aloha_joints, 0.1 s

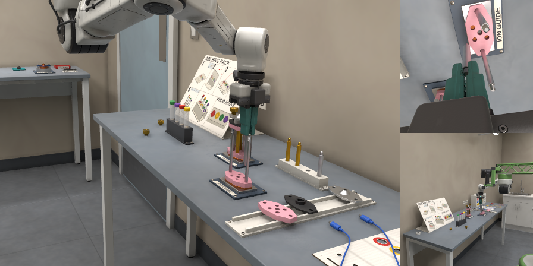R joints 82 107 -104 130 95 -68 131, 708 -202 985, 1 0 -100, -100 -7 -1, 7. Torso joints 424. Base. Camera 156 -1127 1277, 39 88 -27, 92 -40 3
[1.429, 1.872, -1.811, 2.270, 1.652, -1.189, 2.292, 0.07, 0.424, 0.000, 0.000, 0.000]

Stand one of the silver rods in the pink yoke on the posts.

[1.506, 1.868, -1.824, 2.363, 1.607, -1.178, 2.314, 0.00, 0.424, 0.000, 0.000, 0.000]
